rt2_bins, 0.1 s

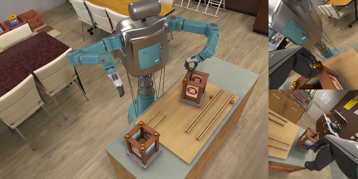R 400 -361 1156, 0 0 -100, 100 0 0, 46, tips 15 16 124, 21 77 125, 5 77 125. L 359 217 1056, 0 0 -100, 79 61 0, 17, tips 15 -27 125, 23 -60 125, 6 -57 125. Base. Camera 1280 -565 2101, -65 22 -73, 42 90 -10

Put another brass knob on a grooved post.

0 128 128 128 128 128 128 133 128 128 128 128 128 128 128 128 128 128 128 128 128 129 159 208 128 128 128 128 127 128 128 127 128 128 128 128
